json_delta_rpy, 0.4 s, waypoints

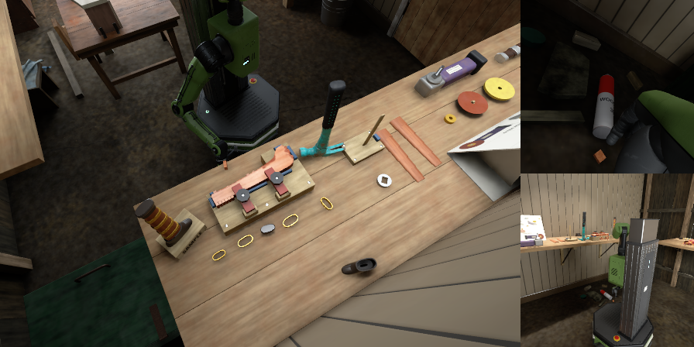R 343 -353 183, 0 0 -100, 88 -47 0, 39, tips 15 10 125, 15 84 126, 6 43 74, -10 40 66. Base. Camera 943 -649 1623, -33 28 -90, 66 75 -1

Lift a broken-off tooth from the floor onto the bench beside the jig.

{"arm": {"position": {"x": 0.3, "y": 0.3, "z": -64.2}, "rotation": {"roll": -0.1, "pitch": 0.0, "yaw": 0.0}, "grip": 0.41, "thumb": {"thumb_x": 0.0, "thumb_y": -0.1, "thumb_z": 0.0}, "index": {"index_x": 0.0, "index_y": 0.2, "index_z": 0.0}, "middle": {"middle_x": 0.0, "middle_y": 0.0, "middle_z": 0.1}, "ring": {"ring_x": 0.0, "ring_y": 0.2, "ring_z": -0.1}}}
